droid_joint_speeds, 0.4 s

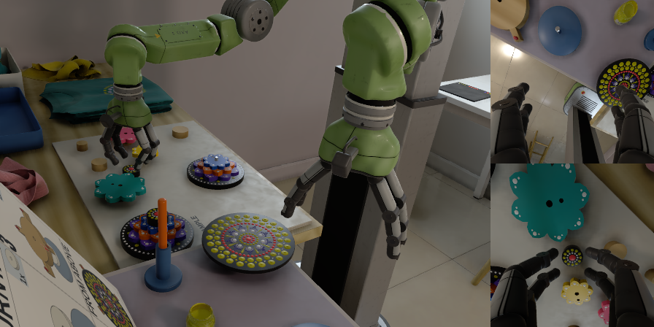R joints -9 -3 37 54 146 107 -156, 498 -134 831, 0 0 -100, 66 -76 0, 39, tips 18 -28 146, 18 27 146, -18 27 146, -18 -28 147. L joints 37 -35 84 56 131 132 -145, 369 413 985, 0 0 -100, 51 -86 0, 126, tips 18 74 147, 18 -74 147, -18 -74 147, -18 74 147. Torso joints 828. Base. Camera 764 781 1338, -47 -75 -47, -87 49 8

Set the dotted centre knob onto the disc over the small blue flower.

[0.01, 0.04, -0.05, -0.04, 0.04, -0.06, 0.02, 0.69, 0.000, 0.003, 0.000, 0.000, -0.003, 0.000, 0.000, -0.003, 0.000, 0.000, 0.004, 0.001, 0.00, 0.01, 0.00, -0.01, 0.00, 0.00, 0.00, 0.00, 0.000, 0.000, 0.000, 0.000, 0.000, 0.000, 0.000, 0.000, 0.000, 0.000, 0.000, 0.000, 0.000, 0.000, 0.000, 0.000]
